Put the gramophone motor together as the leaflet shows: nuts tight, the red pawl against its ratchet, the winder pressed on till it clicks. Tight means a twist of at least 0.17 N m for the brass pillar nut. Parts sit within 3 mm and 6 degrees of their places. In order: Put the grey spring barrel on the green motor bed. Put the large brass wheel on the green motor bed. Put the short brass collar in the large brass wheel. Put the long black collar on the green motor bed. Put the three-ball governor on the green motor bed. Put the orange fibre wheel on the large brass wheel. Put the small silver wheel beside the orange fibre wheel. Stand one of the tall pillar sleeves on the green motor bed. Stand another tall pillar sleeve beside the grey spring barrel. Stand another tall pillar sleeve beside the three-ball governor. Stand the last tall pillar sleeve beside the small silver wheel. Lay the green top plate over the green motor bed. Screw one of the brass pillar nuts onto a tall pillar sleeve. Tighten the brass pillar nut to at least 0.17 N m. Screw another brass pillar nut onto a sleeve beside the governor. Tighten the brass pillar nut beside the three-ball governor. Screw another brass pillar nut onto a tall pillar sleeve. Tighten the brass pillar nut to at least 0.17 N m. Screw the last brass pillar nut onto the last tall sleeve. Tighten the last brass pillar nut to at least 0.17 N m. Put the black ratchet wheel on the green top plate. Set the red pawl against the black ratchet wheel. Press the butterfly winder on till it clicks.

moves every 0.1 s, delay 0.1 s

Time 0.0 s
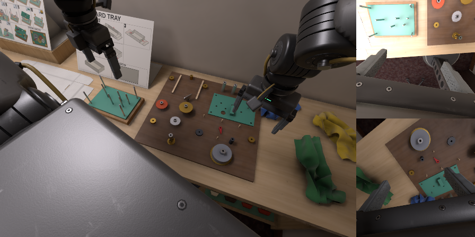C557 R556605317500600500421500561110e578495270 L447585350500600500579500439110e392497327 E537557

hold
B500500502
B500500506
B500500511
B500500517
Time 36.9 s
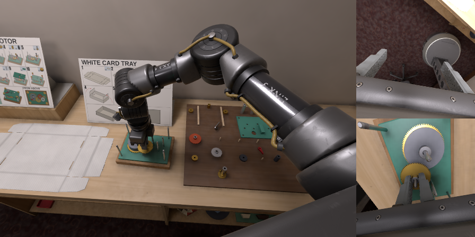C548 R468645343500600500512500599014e523548340 L373588256500600500596500528110e359500198 E483548

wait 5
R500499500500500500515
R500500500
hold
hold
hold
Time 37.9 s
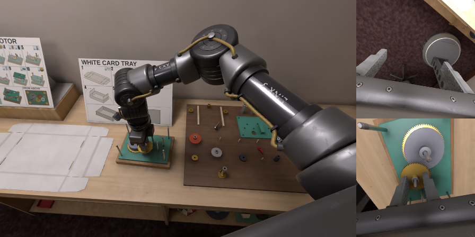C548 R468645343500600500512500599029e523548340 L373588256500600500596500528110e359500198 E483548

R501494500
R501486500
R505477504500503501500
R513472511500507502500
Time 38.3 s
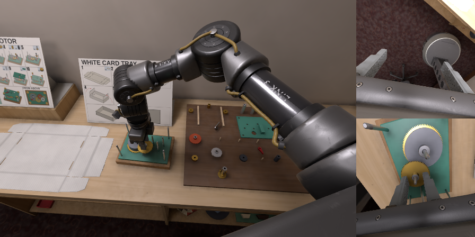C548 R469640343500600500514500599029e525545340 L373588256500600500596500528110e359500198 E483548

R524474522500513504500
R533481531501519505500
R538488536501522506500
R540492538502523506500
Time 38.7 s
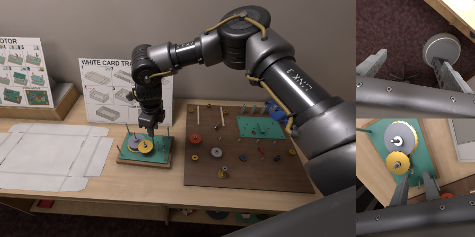C548 R481631354493600502537500593029e542540345 L373588256500600500596500528110e359500198 E483548

R540496539503523505500
R540499539503523505500
R540501539504523505500
R541502539504523505500
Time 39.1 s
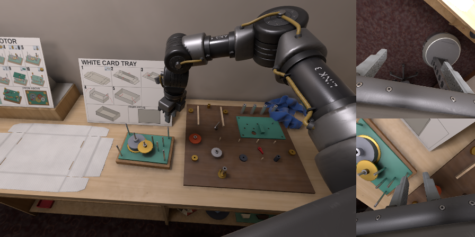C548 R497631370488599510565501576029e561542347 L373588256500600500596500528110e359500198 E483548

R541504539505523504500
R542505539505523504500e532505498
R541507539505523503500
R542507540506523503500
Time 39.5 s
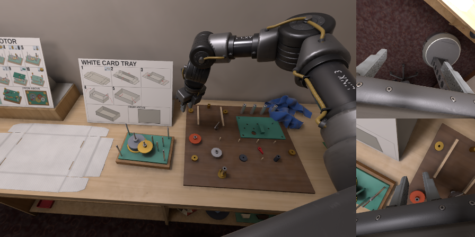C548 R514633386487597520586501551029e575545346 L373588256500600500596500528110e359500198 E483548

R541510539506522503500
R542513539506522502500
R541517538506522501500
R539520536506522501500
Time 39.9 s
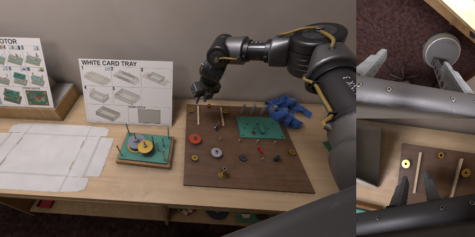C548 R531638402492595531598501522029e582550345 L373588256500600500596500528110e359500198 E483548

R533522530506518501500
R523523521504512500500
R513520511502507500500
R505516504
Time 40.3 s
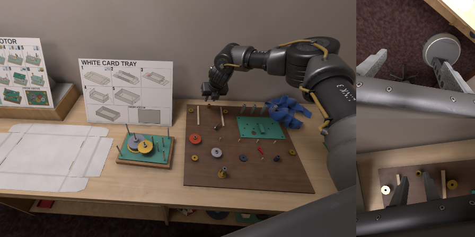C548 R542647411498593537600501503029e582557345 L373588256500600500596500528110e359500198 E483548

R501510501
hold
hold
hold
hold
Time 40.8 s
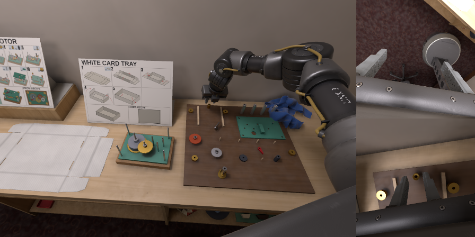C548 R542650411499593537600501502029e582559345 L373588256500600500596500528110e359500198 E483548

hold
R499500500
hold
R499500499
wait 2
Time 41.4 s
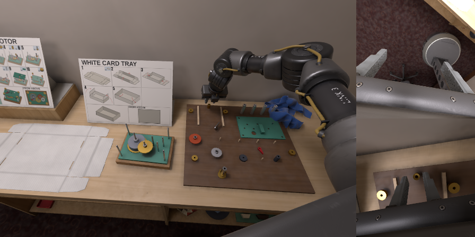C548 R542650411499593537600501502029e582559345 L373588256500600500596500528110e359500198 E483548

R500501500
R500508500
R500515500501499499500
R500517500
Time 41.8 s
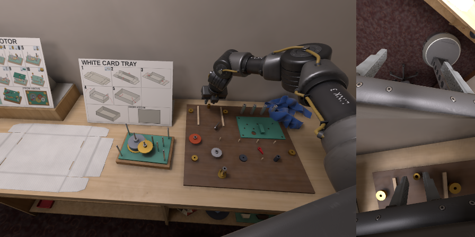C548 R542653411499593538600500502029e581561345 L373588256500600500596500528110e359500198 E483548

R500513500
R500508499
hold
hold
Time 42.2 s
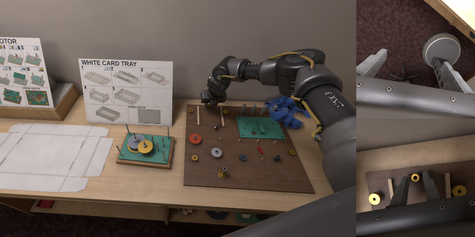C548 R542656411499592538600500503029e580564345 L373588256500600500596500528110e359500198 E483548

hold
R500500501500500500471
hold
R500500500
hold
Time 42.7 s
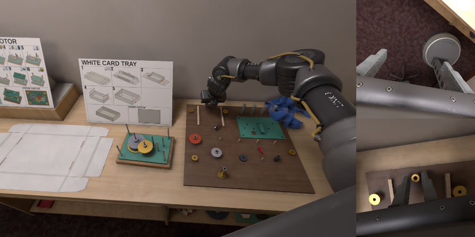C548 R542656411499592538600500503015e580564345 L373588256500600500596500528110e359500198 E483548

hold
hold
R500495500
R500486499
R492477493500492500500e508480500
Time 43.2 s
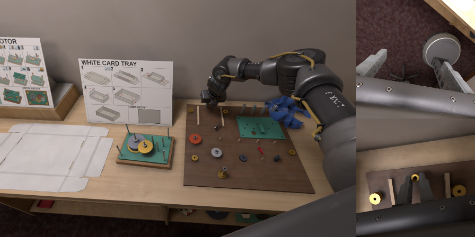C548 R542654411499592538600500503015e581562345 L373588256500600500596500528110e359500198 E483548

R478471482499479500500
R467471473499469500500
R462474468499465500500
R461479466500463501500
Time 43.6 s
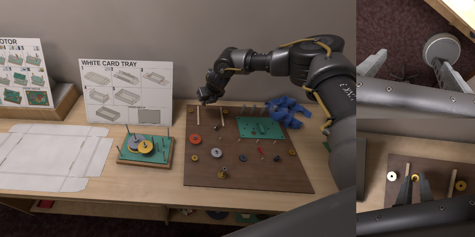C548 R530643402486593535592499539015e585553345 L373588256500600500596500528110e359500199 E483548

R461482465499462501500
R461484465499461500500
R461485465500461500500
R460487463500461501500
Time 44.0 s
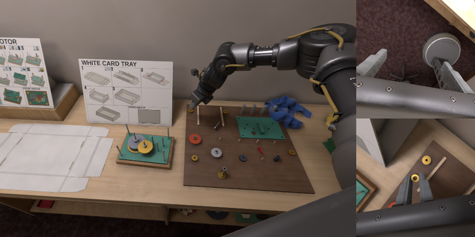C548 R514636388470593522559499581015e585548344 L373588256500600500596500528110e359500198 E483548

R460488463499461501500e483487503
R461490463499461500500
R462490463499461500500
R463491462499461500500
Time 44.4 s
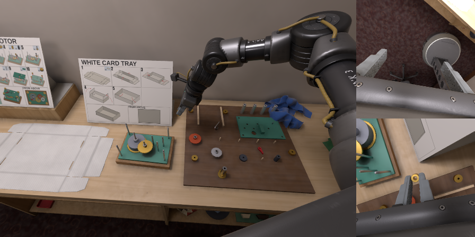C548 R498631373462593503508500600015e576542346 L373588256500600500596500528110e359500198 E483548

R463492463500461500500
R464494463500461500500
R465495463500462500500
R468498467500465500500
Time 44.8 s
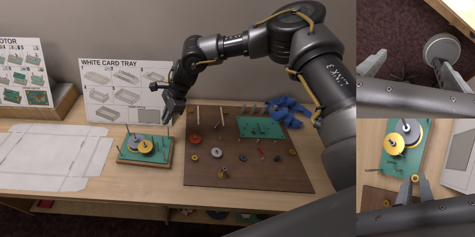C548 R484629358467593483454500589015e560538347 L373588256500600500596500528110e359500198 E483548

R473501473500471500500
R482504482499480500500
R492507491499490500500
R499507497
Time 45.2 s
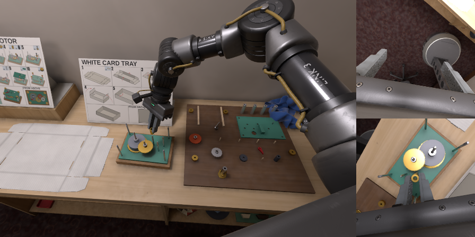C548 R476630350474593473429501571015e547538346 L373588256500600500596500528110e359500198 E483548

R501504500
hold
hold
hold
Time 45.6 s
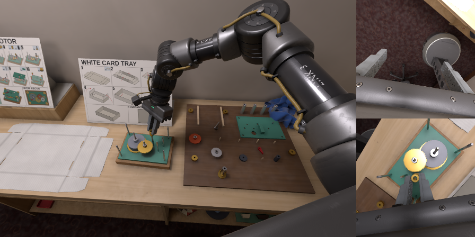C548 R475631350474593473429501571015e547538346 L373588256500600500596500528110e359500198 E483548

R500500500
R500501500501500500500
R500502500
R500503500
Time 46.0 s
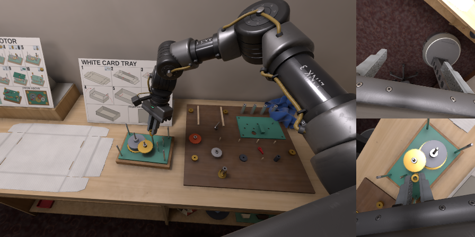C548 R475632350474593473429500571015e547539346 L373588256500600500596500528110e359500198 E483548

R500504500
R500504500
R501503500
R501503500
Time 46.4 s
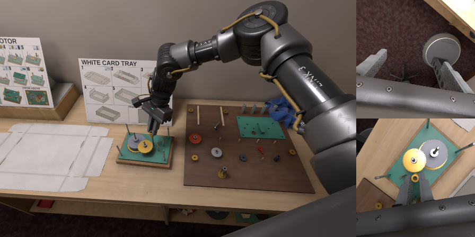C548 R475633350474593473429500571015e547540346 L373588256500600500596500528110e359500198 E483548

R501504500
R500505500
R500504500
hold
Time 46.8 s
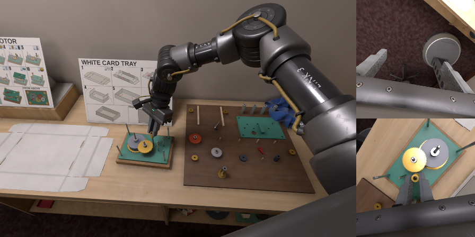C548 R475635350474593473429500571015e546541346 L373588256500600500596500528110e359500198 E483548

hold
hold
R500509500
R500518500
R500523500
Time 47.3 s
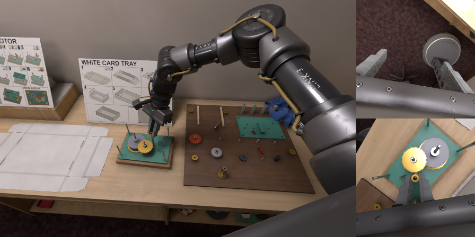C548 R475637350474593473429500571015e546543346 L373588256500600500596500528110e359500198 E483548

R500522500
R500522500
R500521500
R500515500
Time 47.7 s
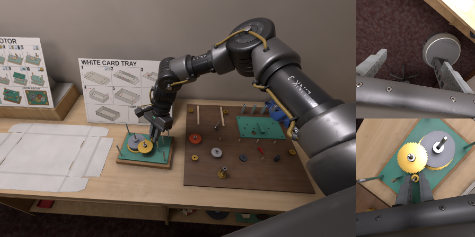C548 R475647350474593473429501571015e544550346 L373588256500600500596500528110e359500198 E483548

R500509500
hold
hold
R501501500500500500511
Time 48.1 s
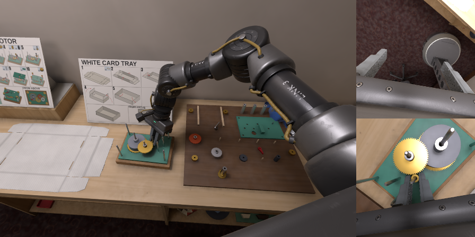C548 R475650350474593473429500571015e543552346 L373588256500600500596500528110e359500198 E483548

hold
hold
R500500500
R500498500
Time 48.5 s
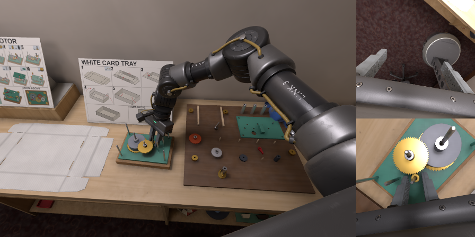C548 R476650350474593473429500570026e544552346 L373588256500600500596500528110e359500198 E483548

R500490500
R500481500
R500469500
R503462499
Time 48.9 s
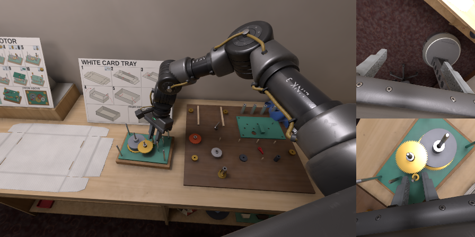C548 R476643350474593473429500571026e545547346 L373588256500600500596500528110e359500198 E483548

R516465498501502499500e520470500
R531474497502505498500
R547484495503507497500
R557490494503508496500
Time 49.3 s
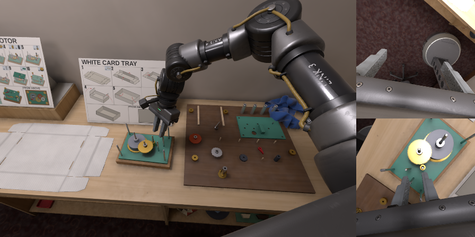C548 R487632348475594478433500575026e558536346 L373588256500600500596500528110e359500198 E483548

R562496493503509496500
R561500493503509496500
R561502493502509496500
R561503493502508495500e548495489
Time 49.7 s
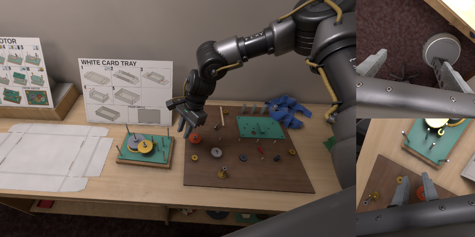C548 R511631345477596485443500582026e580533344 L373588256500600500596500528110e359500198 E483548

R561504493503509495500e550501486
R561506493503509495500e551508484
R561507493502509495500e553515481
R561507493502508495500e550515478
